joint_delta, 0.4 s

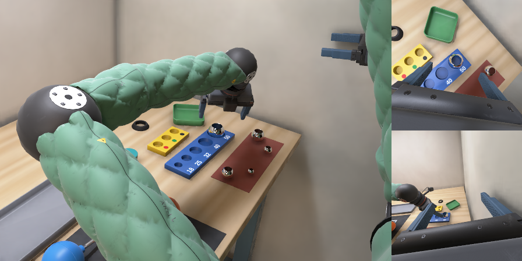R joints 155 -6 95 138 -78 -102 42, 418 -599 321, 98 10 -15, 12 -99 9, 110. L joints 109 -5 -93 94 -93 66 53, 619 -420 103, 30 -35 -89, -77 -64 0, 110. Torso joints 470. Camera 171 464 636, 44 -73 -52, -82 -56 9

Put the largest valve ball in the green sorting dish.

R500501500500500500500500 L494494495493493494500500
